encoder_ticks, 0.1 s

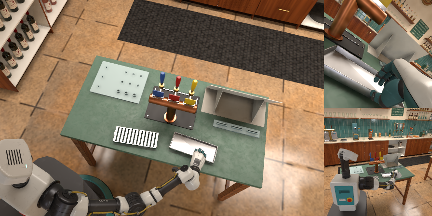R joints 40 44 53 80 -46 -50, 627 -550 34, 46 10 -88, 87 14 47, 19, tips 16 31 124, 21 64 125, 4 64 125, -12 66 122, -27 68 110. Torso joints 293. Base. Camera 82 -546 1552, 41 19 -89, 52 -85 6
2500,2548,2656,2961,1520,1474,19,16,31,124,21,64,125,4,64,125,-12,66,122,-27,68,110,293,0,0,2048

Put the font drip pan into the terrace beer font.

2505,2544,2641,2967,1522,1458,22,15,28,124,21,65,125,4,65,126,-12,66,122,-27,68,110,293,0,0,2048
